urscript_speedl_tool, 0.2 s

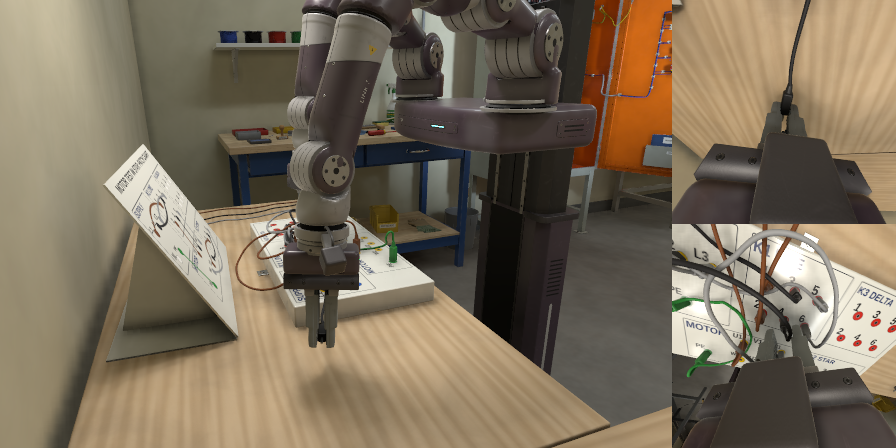R -56 287 905, 0 100 0, -75 0 66, 24. L -27 327 524, -3 99 -10, 100 3 -2, 12. Base. Camera 1210, -1 31 95, 100 3 0

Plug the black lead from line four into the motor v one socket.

speedl(in_tool([-0.011, -0.003, -0.137, 0.09, 0.01, 0.00]), a=5) # right
rq_move(191) # right
speedl(in_tool([0.117, 0.017, -0.166, 0.31, -0.30, -0.27]), a=5) # left
rq_move(254) # left
set_base([0.000, 0.000, 0.00])
